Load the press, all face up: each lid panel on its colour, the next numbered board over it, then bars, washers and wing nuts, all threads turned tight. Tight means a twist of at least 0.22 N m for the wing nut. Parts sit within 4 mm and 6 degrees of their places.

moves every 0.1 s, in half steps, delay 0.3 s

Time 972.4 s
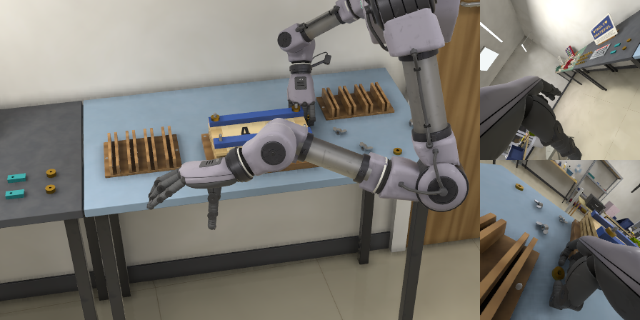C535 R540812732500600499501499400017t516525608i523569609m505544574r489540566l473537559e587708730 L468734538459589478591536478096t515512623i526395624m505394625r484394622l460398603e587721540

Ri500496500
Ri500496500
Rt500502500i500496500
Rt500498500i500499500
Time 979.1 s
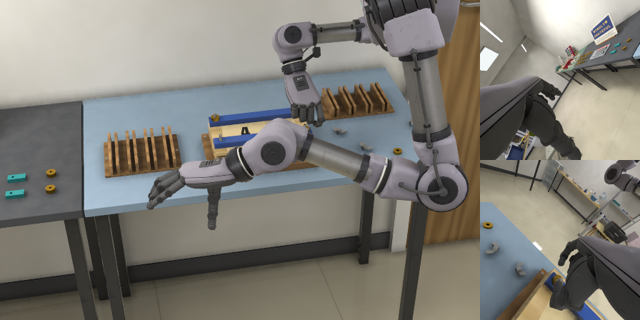C535 R539781684500600502538501408017t515524608i523568609m505543573r489540564l473538558e603716702 L468734538459589478591536478096t515512623i526395624m505394625r484394622l460398603e587721539

R601548504497486500500
R600554502497486500500
R602556501497484500500
R603556500498484501500
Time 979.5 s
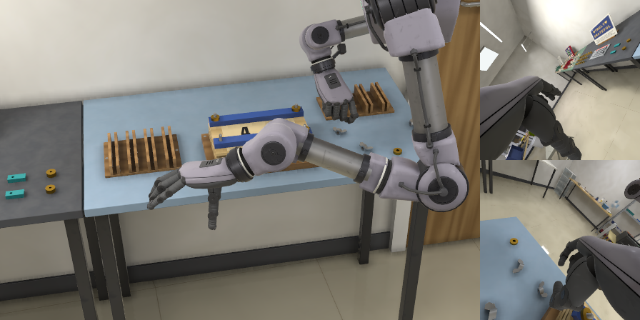C535 R561784688501600502549502413017t515524608i523568609m505543574r489540566l473537559e617706706 L468734538459589478591536478096t515512623i526395624m505394625r484394622l460398603e587721539

R599552498498486501500
R595548498500486500500
R572536500500488500500
R546524499500492500500
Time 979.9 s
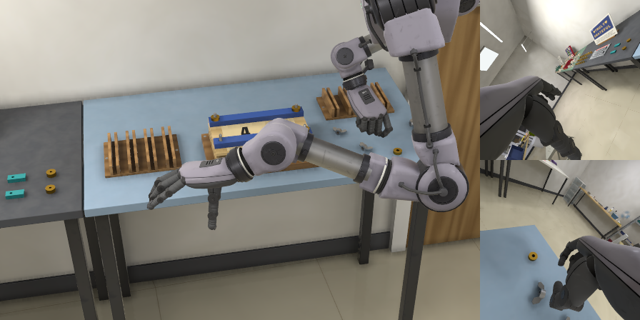C535 R583796688500600501559500419017t515524608i523568609m505543574r489540566l473537560e627700699 L468734538459589478591536478096t515512623i526395624m505394625r484394622l460398603e587721539

R523512501
hold
R500500500
hold
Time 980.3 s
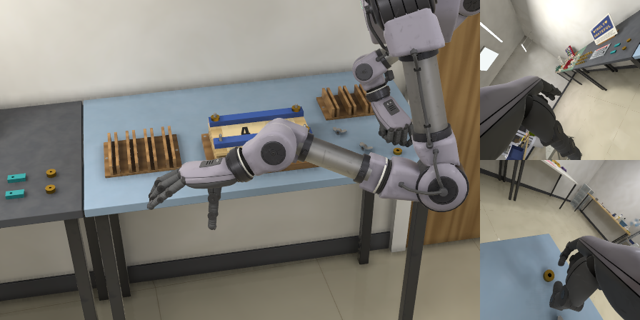C535 R598804687500600500565500424017t515524608i523568609m505543574r489540566l473537560e632697694 L468734538459589478591536478096t515512623i526395624m505394625r484394622l460398603e587721539

hold
R500506500
R500514500
R502524499
R502530499
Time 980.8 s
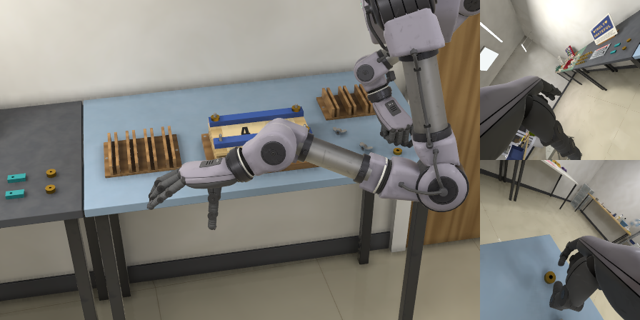C535 R598804687500600500565500424017t515524608i523568609m505543574r489540566l473537560e632697693 L468734538459589478591536478096t515512623i526395624m505394625r484394622l460398603e587721539

R502530499
R503524500
R500516500
R500510500
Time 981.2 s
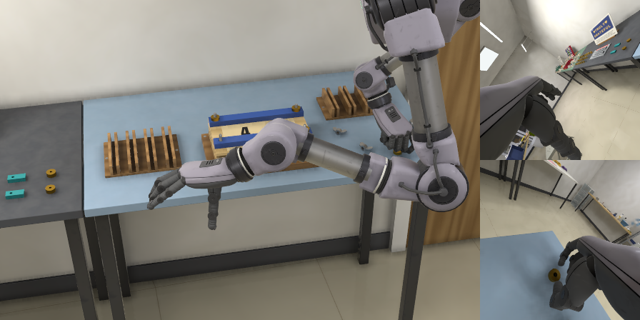C535 R598810687500600500565500424017t515524608i523568609m505543574r489540566l473537560e630700692 L468734538459589478591536478096t515512623i526395624m505394625r484394622l460398603e587721539

hold
Rt501500501i500500501
Rt501503501i500498501
Rt501504501i500496501
Rt500504501
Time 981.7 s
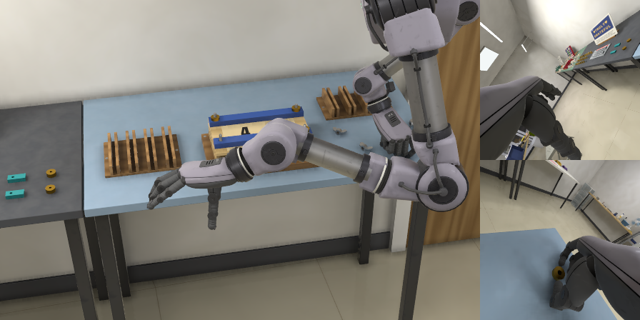C535 R598812687500600500565500424017t515524608i523568609m505543574r489540566l473537560e628702691 L468734538459589478591536478096t515512623i526395624m505394625r484394622l460398603e587721539

Ri500496501
Ri500496501
Rt500502501i500496501
Ri500498501
Rt501500500i500499500
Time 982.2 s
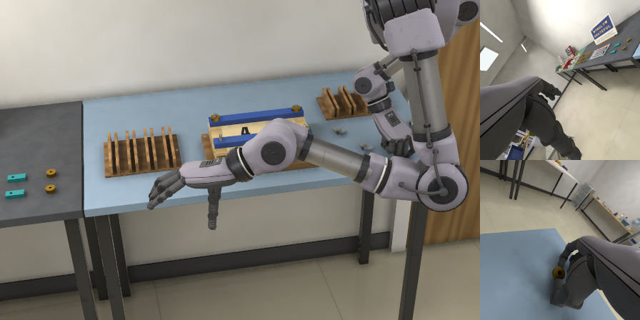C535 R598812687500600500565500424011t515528608i522564609m505543574r489540566l473537560e628702691 L468734538459589478591536478096t515512623i526395624m505394625r484394622l460398603e587721539

Rt501502499i500497499m500500497r500500497l500500498
hold
R500502500t501504499i500496499m500500497r500500497l500500497
R498498501m500500497r500500497
R498488501
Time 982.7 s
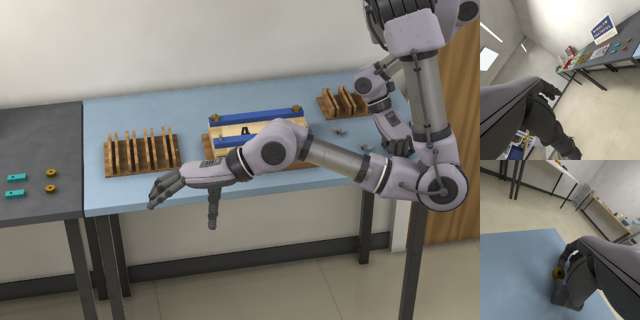C535 R599812687500600500565500424009t516528607i522562609m505543572r489540564l473537559e628702691 L468734538459589478591536478096t515512623i526395624m505394625r484394622l460398603e587721539

R500474500t500504499i500496499m500500497r500500497l500500498
R502468499
R500472500t500505499m500500497r500501498l500500498
R500482500
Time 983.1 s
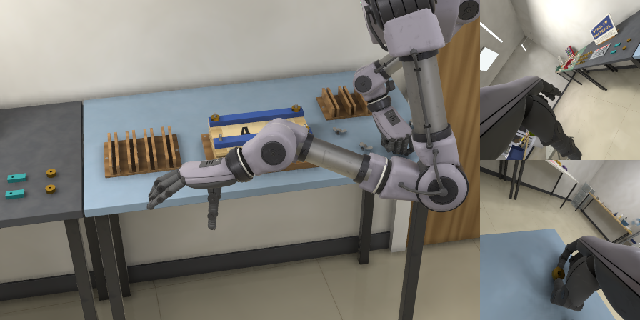C535 R598811687500600500565500424009t516528608i522561609m505543569r489540561l473537556e629701691 L468734538459589478591536478096t515512623i526395624m505394625r484394622l460398603e587721539

R500492500m500501498r500501499l500501498
R500498500
Rt501504499m500501499r500501499
hold
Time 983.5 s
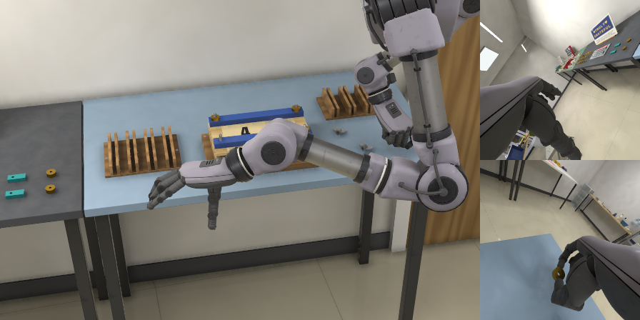C535 R598805687500600500565500424008t515529608i522561610m505544566r488541558l473537554e632698693 L468734538459589478591536478096t515512623i526395624m505394625r484394622l460398603e587721539

R490496497500502500500l500501499
R473488493500506500500
R447478484502514499500
R419466477504520499500
R403458474504524499500
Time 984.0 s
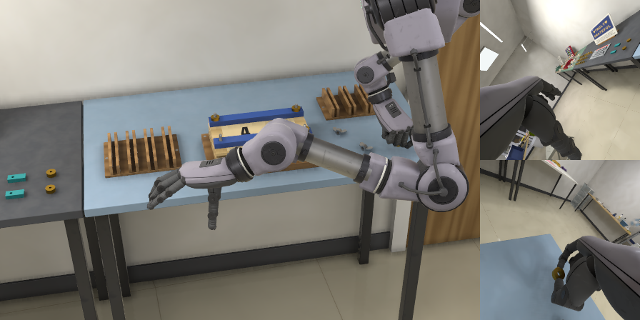C535 R598805687500600500564500423009t515529608i522561610m505545565r488542557l473539553e632698693 L468734538459589478591536478096t515512623i526395624m505394625r484394622l460398603e587721539

R394454473504526499500
R395454474503528500500
R395452474503528500500
R394450475503528500500
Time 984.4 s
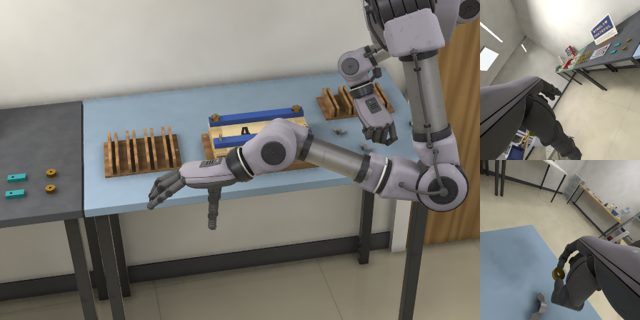C535 R582798683501600503553502415009t515529608i522561610m505545565r488542557l472539552e628702691 L468734538459589478591536478096t515512623i526395624m505394625r484394622l460398603e587721540

R389452476503528500500
R393458481503528500500
R390462483501530502500
R386472488501530502500
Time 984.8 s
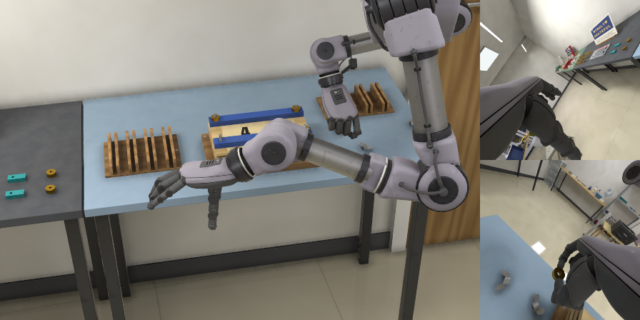C535 R558787677502600505534505406009t515529608i522561610m505545565r488542557l472539552e620710688 L468734538459589478591536478096t515512623i526395624m505394625r484394622l460398603e587721540

R384482492500528503500
R380488495498528501500
R382494496497528502500
R381500499498528504500
